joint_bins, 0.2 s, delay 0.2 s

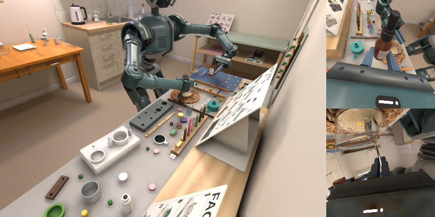R joints 66 50 -96 109 -32 51 -98, 300 -33 113, -43 85 -30, -89 -45 1, 7. L joints 87 48 -101 95 -29 55 93, 439 69 177, -22 -85 -48, -97 25 -2, 35. Torso joints 365. Base. Camera 742 -950 605, -44 68 -59, 82 57 4

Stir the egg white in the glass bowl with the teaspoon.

129 121 130 119 129 131 129 1 128 128 128 128 128 128 128 1 128 128 128 128
